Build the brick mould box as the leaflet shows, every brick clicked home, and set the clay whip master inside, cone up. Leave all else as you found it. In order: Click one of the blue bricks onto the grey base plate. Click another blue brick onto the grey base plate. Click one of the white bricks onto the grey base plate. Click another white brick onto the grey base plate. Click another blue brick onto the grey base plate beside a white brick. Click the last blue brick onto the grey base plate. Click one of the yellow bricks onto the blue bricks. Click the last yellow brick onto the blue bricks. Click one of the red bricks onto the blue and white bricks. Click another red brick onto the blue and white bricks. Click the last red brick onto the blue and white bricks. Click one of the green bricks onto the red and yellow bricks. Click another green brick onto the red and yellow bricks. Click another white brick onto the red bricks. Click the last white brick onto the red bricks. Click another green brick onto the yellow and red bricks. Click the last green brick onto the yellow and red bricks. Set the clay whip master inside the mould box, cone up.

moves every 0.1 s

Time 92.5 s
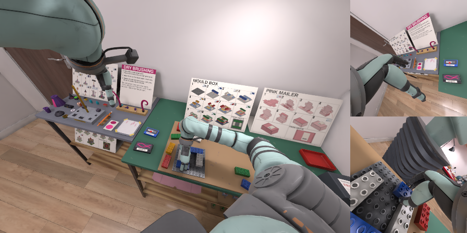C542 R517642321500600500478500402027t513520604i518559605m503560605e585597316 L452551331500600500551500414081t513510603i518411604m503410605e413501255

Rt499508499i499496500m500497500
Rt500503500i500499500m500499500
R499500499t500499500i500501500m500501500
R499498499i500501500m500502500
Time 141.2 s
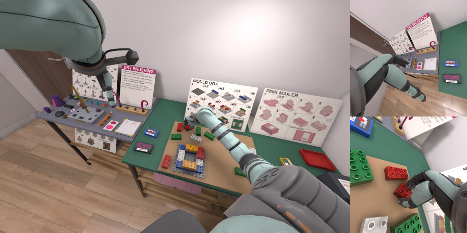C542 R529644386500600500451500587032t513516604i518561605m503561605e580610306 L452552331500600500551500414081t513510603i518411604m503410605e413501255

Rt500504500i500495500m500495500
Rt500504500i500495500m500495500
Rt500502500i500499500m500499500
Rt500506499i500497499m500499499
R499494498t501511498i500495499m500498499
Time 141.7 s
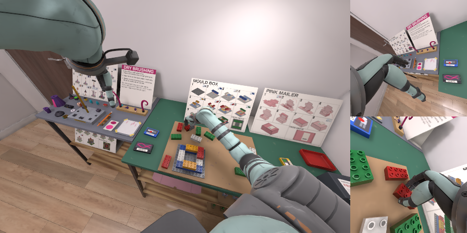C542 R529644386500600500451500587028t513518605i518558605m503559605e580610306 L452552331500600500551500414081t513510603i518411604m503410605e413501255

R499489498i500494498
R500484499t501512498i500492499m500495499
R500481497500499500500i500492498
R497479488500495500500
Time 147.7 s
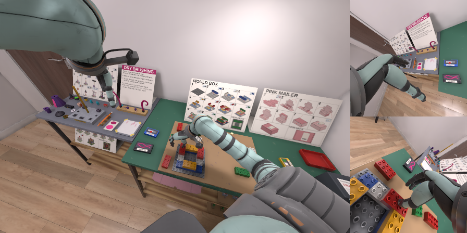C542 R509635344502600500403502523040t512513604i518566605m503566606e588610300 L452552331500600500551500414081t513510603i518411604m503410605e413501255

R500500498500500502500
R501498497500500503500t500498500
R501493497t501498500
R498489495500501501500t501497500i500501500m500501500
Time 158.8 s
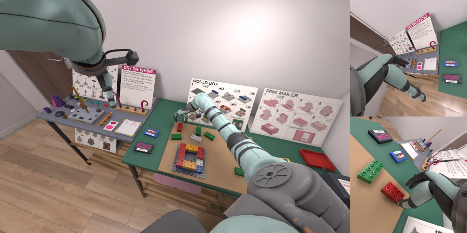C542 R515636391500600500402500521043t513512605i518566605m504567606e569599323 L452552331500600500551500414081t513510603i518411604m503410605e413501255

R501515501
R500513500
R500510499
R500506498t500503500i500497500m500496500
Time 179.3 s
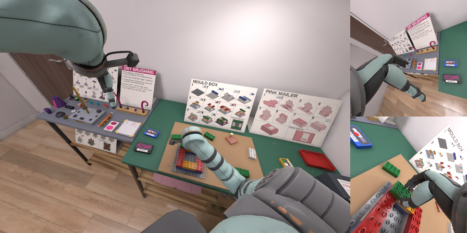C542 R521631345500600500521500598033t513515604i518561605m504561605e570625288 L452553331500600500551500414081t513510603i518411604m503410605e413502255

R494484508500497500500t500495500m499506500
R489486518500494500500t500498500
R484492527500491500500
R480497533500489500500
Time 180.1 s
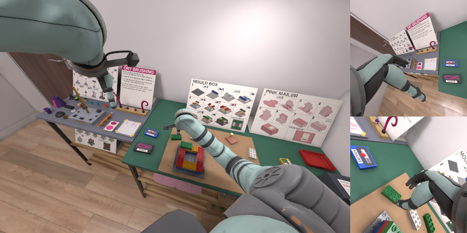C542 R509629366501600500499500600044t513511604i518567605m503567605e568616307 L452552331500600500551500414081t513510603i518411604m503410605e413502255

R497521504e509496501
R500507500
hold
hold
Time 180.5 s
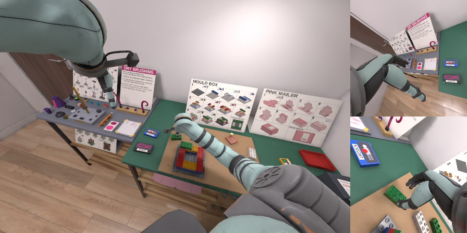C542 R508635367500600500497500600044t513511604i517567605m503567605e570615307 L452552331500600500551500414081t513510603i518411604m503410605e413502255

hold
R499507498
R499514497
R499515497
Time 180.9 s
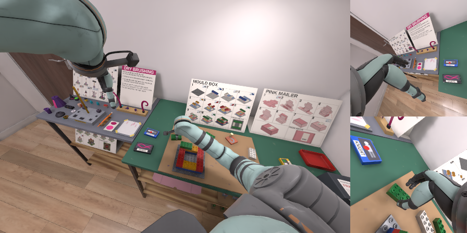C542 R508640367500600500497500600044t513511604i517567605m503567605e571615306 L452552331500600500551500414081t513510603i518411604m503410605e413502255

R500513498
R500510499
R500506499t500503500i500498500m500498500
R499503499t500505500i500495500m500496500
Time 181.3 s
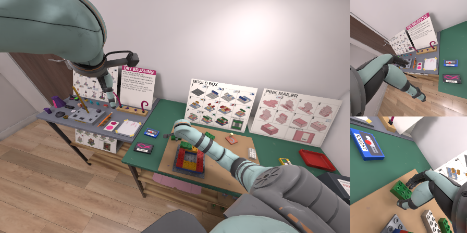C542 R508644367500600500497500600042t513512604i517566605m503567605e571616305 L452552331500600500551500414081t513510603i518411604m503410605e413502255

R500501499t500505500
Rt500505500i500495500m500496500
Rt500504500i500496500m500496500
Rt500504500i500496500m500496500
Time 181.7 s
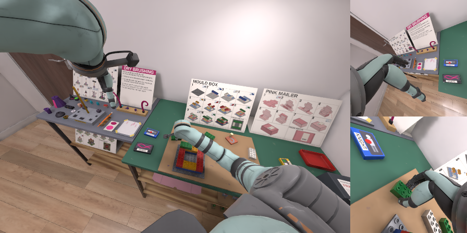C542 R508645367500600500497500600031t513517604i517560605m503561605e571616305 L452552331500600500551500414081t513510603i518411604m503410605e413502255

Rt500503500i500496500m500496500
Rt500499500i500501500m500496500
Rt500501500i500499500m500501500
R499494498t500505499i500497499m500501500
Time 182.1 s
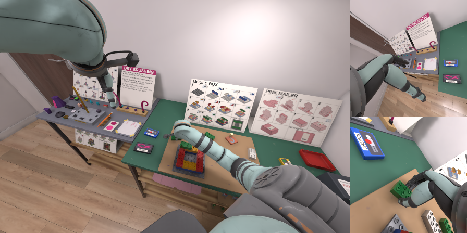C542 R508644367500600500497500600030t513517605i517560605m503560605e571616305 L452552331500600500551500414081t513510603i518411604m503410605e413502255

R499489498t500511498i500494499m500499500
R500485499t501511498i500493499m500497500
R500481499500498500500m500497499
R502479496500492500500t501510498i500492498m500496499
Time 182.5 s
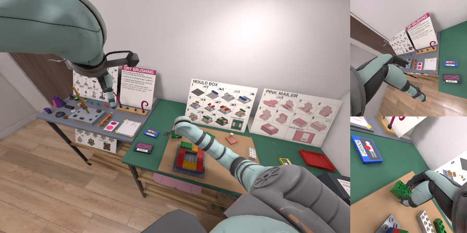C542 R508638367500600500494500600028t513519604i518559605m503560605e571615305 L452552331500600500551500414081t513510603i518411604m503410605e413502255

R505477494500486500500
R508477492500479500500
R510477491500473500500
R511478489500469500500
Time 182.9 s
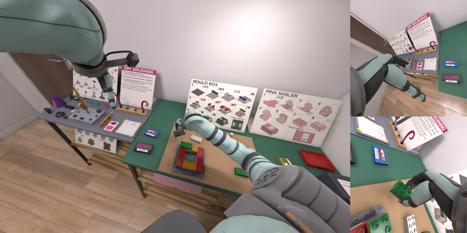C542 R512629363500600500460500592027t513519604i518558605m503560605e581609307 L452552331500600500551500414081t513510603i518411604m503410605e413502255

R511479489499467500500
R511486489499467500500
R511494489500467500500
R511498489500466500500e517489495
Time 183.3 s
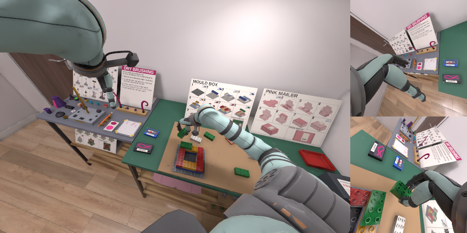C542 R517624359501600500421500561027t513519604i518558605m503560605e593600306 L452552331500600500551500414081t513510603i518411604m503410605e413502255

R511499489499466500500e512491497
R511498489499467500500e508491500
R512498489500467500500e505492501
R511499489500467500500
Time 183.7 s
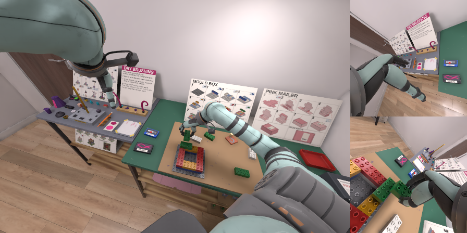C542 R522624354500600500401500515027t513519604i518558605m503560605e598596306 L452552331500600500551500414081t513510603i518411604m503410605e412502255

R511499489500467500500
R511499489500467500500
R511499489500467500500
R511498488500467499500e495493512
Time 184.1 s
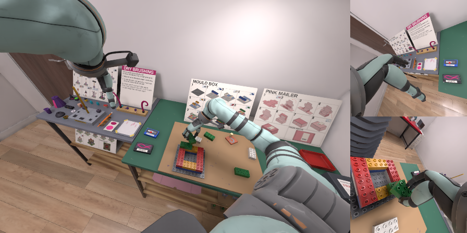C542 R527624350500600501406500465027t513519604i518558605m503560605e598592309 L452552331500600500551500414081t513510603i518411604m503410605e412502255

R511498488499467499500e493493512
R511498489499467499500
R511498489500467500500
R511499488500467500500
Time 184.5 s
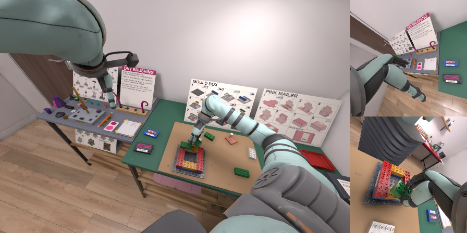C542 R532625345499600500435500424027t513519604i518558605m503560605e596588314 L452553331500600500551500414081t513510603i518411604m503410605e412502255

R511498489500468499500
R510498490500471499500
R508499491500476500500
R506500493500483500500
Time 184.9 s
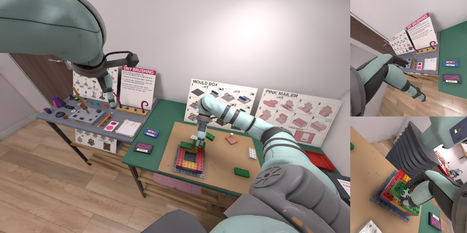C542 R536625341499600500471500404027t513519604i518558605m503560605e594583318 L452553331500600500551500414081t513510603i518411604m503410605e413502255

R503501495500490499500
R501502497500495499500
R500503498
R500502499
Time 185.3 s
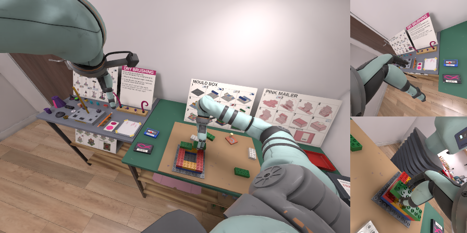C542 R536626341500600500478500402027t513519604i518558605m503560605e594583318 L452553331500600500551500414081t513510603i518411604m503410605e412502255

R500501499
hold
hold
hold
R499504499501501500500t502511498e497509498
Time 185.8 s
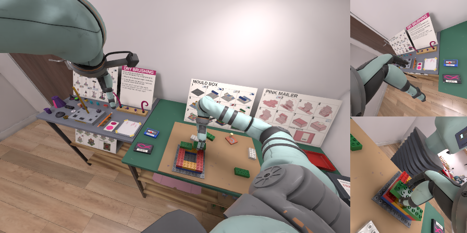C542 R536627341500600500478500403027t513519604i518558605m503560605e594583318 L452553331500600500551500414081t513510603i518411604m503410605e412502255

R499510500501502500500
R499510500
R498508500500501500500
R498505499
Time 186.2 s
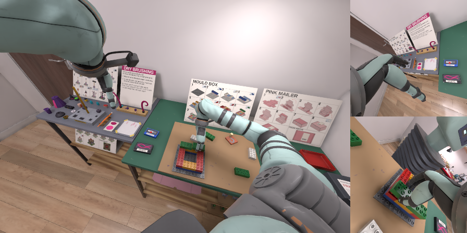C542 R536632341500600500476500403027t514519604i518559605m503559605e592587317 L452552331500600500551500414081t513510603i518411604m503410605e412502255

R499503499
R500502499
R500501498
R500502498
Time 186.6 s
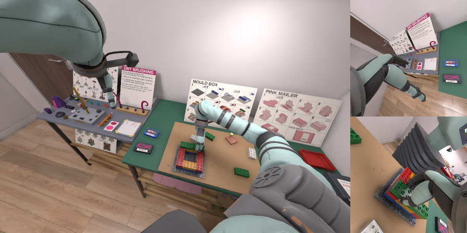C542 R536633342500600500476500403027t514519604i518558605m503559605e592588317 L452552331500600500551500414081t513510603i518411604m503410605e412502255

hold
hold
R500501499
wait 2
Rt501519495i499488497m500494498
R500502499t503529489i499481494m501490496
Rt503531488i499480493m501489496
R500503499i499479493
R500506499
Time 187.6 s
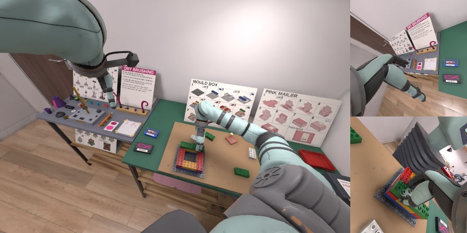C542 R536633342500600500476500403025t513520604i517558605m504559604e592589317 L452553331500600500551500414081t513510603i518411604m503410605e413502256

R500509498
R500511499
R500511499
R500511499
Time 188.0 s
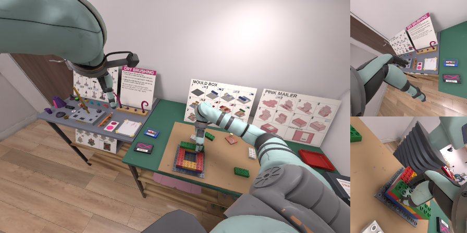C542 R536635342500600500476500403025t513519604i516557604m504558604e591590317 L452553331500600500551500414081t513510603i518411604m503410605e413502256

R500511499
R500511500
hold
hold
R500506499t501517496i501490498m500496499
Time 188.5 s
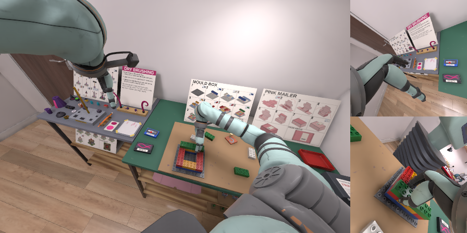C542 R536635343500600500476500403025t513519604i516556604m504558604e591590318 L452553332500600500551500414081t513510603i518411604m503410605e413502257

R499501499t499500500i500499500m500499500
R499500499t500499500i500501500m500501500
R500498499t500499500i499501500m500501500
R500493499t500499500i499502500m500502500
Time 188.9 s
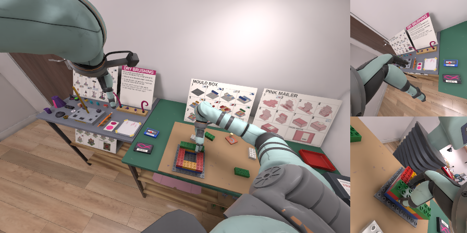C542 R536635341500600500476500403029t513517604i516558604m505559604e591589317 L452553331500600500551500414081t513510603i518411604m503410605e413502255

R499488498t500498500i500502500m500502500
R499484498t500492499i501508500m500508500
R500484500t499494500i501509501m499507501
R501485508500503500500t499497500i501506501m499504501
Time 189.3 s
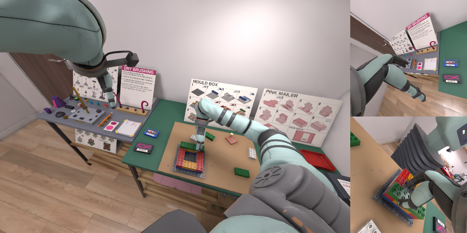C542 R536629341500600500476500403041t513511604i516565605m504566604e593585318 L452552331500600500551500414081t513510603i518411604m503410605e413502255

R502486518500506500500m499501501e495494507
R503492529500509500500t500501500i501500500
R504497536500512500500
R504498535500511500500
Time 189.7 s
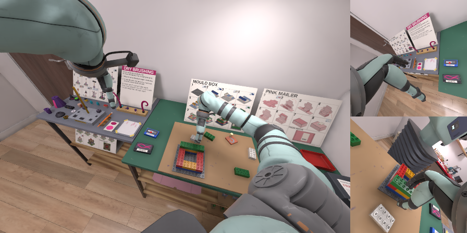C542 R537626354500600499463499407043t513511604i517567605m503567605e589583322 L452552331500600500551500414081t513510603i518411604m503410605e412502255

R503501530501510500500
R502516521501507500500
R502530513501505500500
R501522505
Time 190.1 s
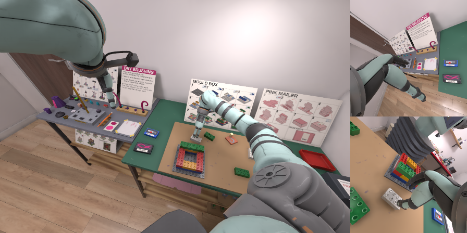C542 R538633364499600499452499412043t513511604i518567605m503567605e583587324 L452552331500600500551500414081t513510603i518411604m503410605e412502255

R500507500
hold
hold
hold
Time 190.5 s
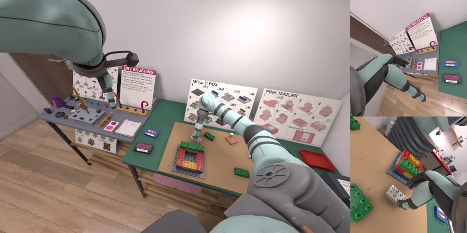C542 R539635365500600500452500412043t513511604i518567605m503567605e582588324 L452552331500600500551500414081t513510603i518411604m503410605e412502255

hold
R499507498
R499514498
R500515498
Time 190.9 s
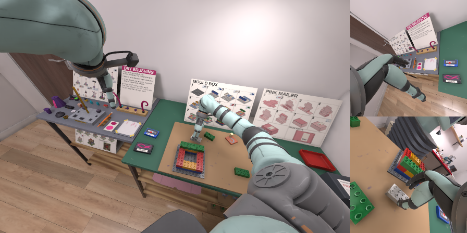C542 R538639364500600500452500412043t513511604i518567605m503567605e581590323 L452553331500600500551500414081t513510603i518411604m503410605e412502255

R500513498
R499509499e493510498
R499506499t500503500i500497500m500497500
R500504498t500505500i500495500m500495500
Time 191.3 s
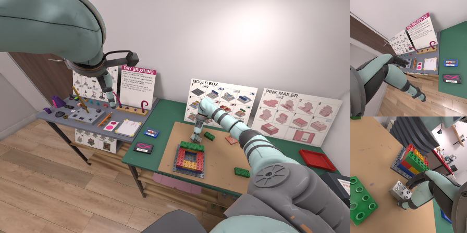C542 R538644364500600500452500412042t513512604i518567605m503566605e579593322 L452552331500600500551500414081t513510603i518411604m503410605e413502255

Rm500495500
R500499499t500505500i500495500m500495500
Rt500504500i500495500m500495500
Rt500504500i500495500m500495500
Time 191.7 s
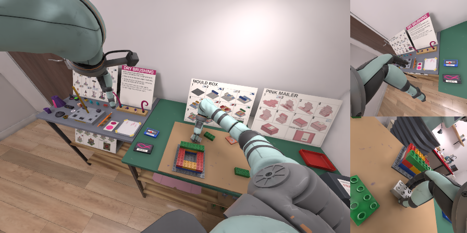C542 R538644364500600500452500412031t513517604i518561605m503560605e579594322 L452552331500600500551500414081t513510603i518411604m503410605e413502255

Rt500501500i500495500m500499500
Ri500499500
R500497498t500506499i500498499m500498499
R500494498t501510498i500496499m500497499
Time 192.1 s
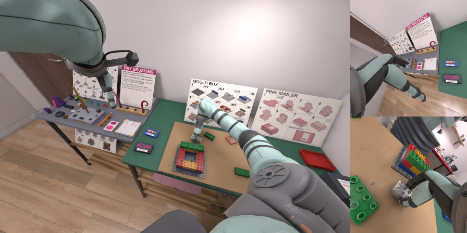C542 R538644364500600500452500412029t513517604i518559605m503559605e579594322 L452552331500600500551500414081t513510603i518411604m503410605e413502255

R500490499t501511498i500494499m500496499
R500485499t501511498i500493499m500495499
R499478498500501499500
R495460493500507500500
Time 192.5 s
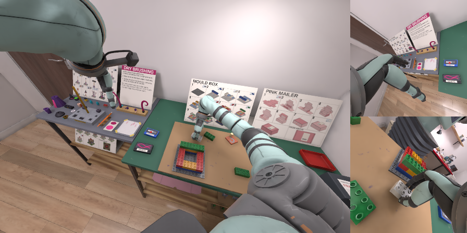C542 R538638364500600500451500413027t513519604i518558605m503558605e581590323 L452552331500600500551500414081t513510603i518411604m503410605e413502255

R491447487500514500500
R486463481500521500500
R482486476500526501500e517509482
R480497474499529501500e516518477
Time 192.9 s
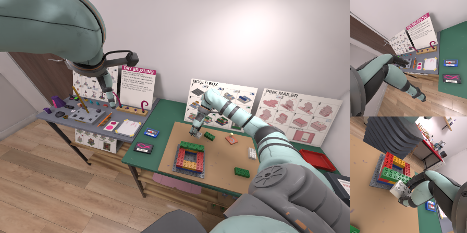C542 R532624357501600501428501430027t513518604i518558605m503558605e591586319 L452552331500600500551500414081t513510603i518411604m503410605e412502255

R479499473499531501500
R479500473500532501500
R479499473500532501500
R479498472500532501500e510513478
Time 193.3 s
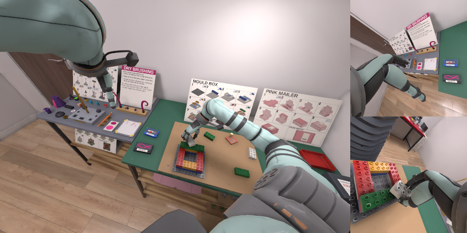C542 R523624346501600500404501471027t513518604i518558605m503558605e598592308 L452552331500600500551500414081t513510603i518411604m503410605e412502255

R479498473500531501500e506513481
R481498476500527501500e503511486
R484499480499523501500e500509490
R489501486499517501500e498508493
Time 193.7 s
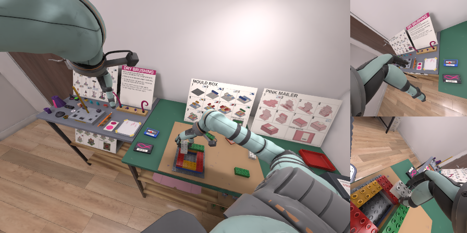C542 R515624336500600500401500513027t513518604i518558605m503558605e600596302 L452552331500600500551500414081t513510603i518411604m503410605e412502255

R493502490500510500500
R497503494500504500500
R499503498500501500500
hold
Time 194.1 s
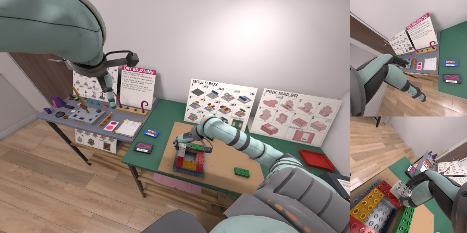C542 R513626334500600500403500522027t513518604i518558605m503558605e600598300 L452552331500600500551500414081t513510603i518411604m503410605e413502255

R500500499
R500500499
hold
hold
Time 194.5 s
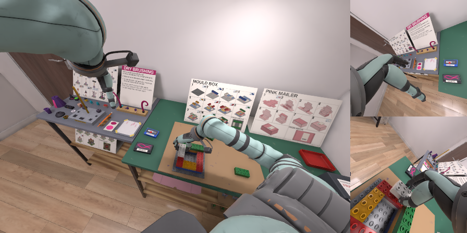C542 R513627334500600500402500522027t513518604i518558605m503558605e600599300 L452552331500600500551500414081t513510603i518411604m503410605e413502255

R500504499500499500500
R500510500500498500500
R501510501
R501507501
